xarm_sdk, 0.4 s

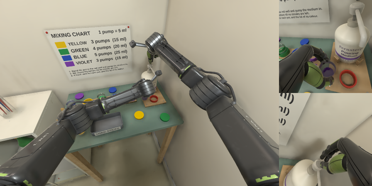R 757 -68 242, 25 -2 -97, 96 -15 25, 3, tips 15 38 125, 23 56 126, 6 55 125, -10 41 66, -22 39 60. L 626 -32 91, 32 -33 -89, -71 -70 0, 43, tips 15 -15 124, 24 -73 125, 6 -73 125, -10 -43 56, -22 -41 51. Base. Head 0 43. Camera 109 0 578, 73 0 -68, 0 -100 0
right.set_servo_cartesian([756.6, -68.4, 242.3, 165.5, -1.0, 81.6])
right.set_gripper_position(22)
right.move_thumb(14.9, 38.1, 124.7)
right.move_index(23.5, 55.8, 125.5)
right.move_middle(6.4, 55.5, 125.2)
right.move_ring(-9.7, 40.6, 65.8)
right.move_little(-21.5, 38.9, 59.9)
left.set_servo_cartesian([625.5, -31.5, 90.9, 179.8, -27.6, -45.3])
left.set_gripper_position(378)
left.move_thumb(14.8, -15.0, 124.3)
left.move_index(23.7, -72.6, 125.5)
left.move_middle(6.3, -72.8, 125.1)
left.move_ring(-10.0, -43.1, 55.9)
left.move_little(-21.7, -41.5, 51.3)
base.move(0.0, 0.0, 0.0)
head.move(0.1, 43.0)

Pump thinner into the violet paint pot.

right.set_servo_cartesian([756.7, -68.5, 242.3, 165.5, -1.0, 81.6])
right.set_gripper_position(20)
right.move_thumb(15.5, 38.9, 123.9)
right.move_index(23.6, 55.8, 125.4)
right.move_middle(6.4, 56.0, 125.4)
right.move_ring(-9.8, 40.2, 65.7)
right.move_little(-21.4, 38.7, 59.4)
left.set_servo_cartesian([625.7, -29.9, 90.6, 179.7, -27.5, -45.3])
left.set_gripper_position(248)
left.move_thumb(16.0, -27.0, 122.6)
left.move_index(23.0, -65.4, 124.0)
left.move_middle(6.1, -67.5, 123.6)
left.move_ring(-10.1, -43.4, 55.6)
left.move_little(-21.2, -41.0, 51.7)
base.move(0.0, -0.1, 0.0)
